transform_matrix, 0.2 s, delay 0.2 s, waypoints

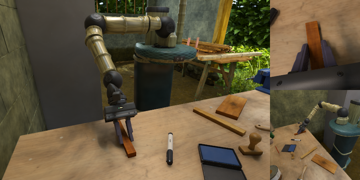R 538 -298 19, 70 12 -71, 17 -98 1, 26. Camera 962 -359 386, -90 19 -39, 20 98 1
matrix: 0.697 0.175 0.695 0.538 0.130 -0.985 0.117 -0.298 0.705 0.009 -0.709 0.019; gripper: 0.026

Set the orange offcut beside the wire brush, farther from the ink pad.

matrix: 0.699 0.173 0.694 0.537 0.128 -0.985 0.117 -0.298 0.704 0.007 -0.710 0.018; gripper: 0.060
